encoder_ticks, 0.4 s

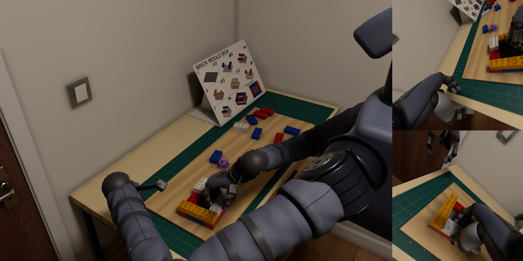R joints 42 1 -75 101 7 -95 67, 429 127 59, 0 1 -100, 98 21 1, 26, tips 15 26 124, 23 66 125, 6 66 125, -10 42 56, -22 42 51. L joints 46 64 -50 91 86 -54 -24, 560 342 106, 0 0 -100, -76 65 0, 42, tips 15 -18 124, 23 -75 125, 7 -75 125, -10 -40 66, -21 -39 60. Torso joints 765. Camera -77 727 852, 58 -60 -55, -73 -68 -4
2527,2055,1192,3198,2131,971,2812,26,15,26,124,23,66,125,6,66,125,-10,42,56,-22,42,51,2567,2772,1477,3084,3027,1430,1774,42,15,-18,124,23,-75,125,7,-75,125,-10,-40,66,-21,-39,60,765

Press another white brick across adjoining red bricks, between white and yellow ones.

2520,2057,1188,3187,2127,985,2813,11,18,54,113,21,50,120,6,53,119,-11,42,56,-22,42,51,2568,2771,1477,3082,3027,1429,1773,42,15,-18,124,23,-75,125,7,-76,124,-10,-40,65,-21,-39,60,765
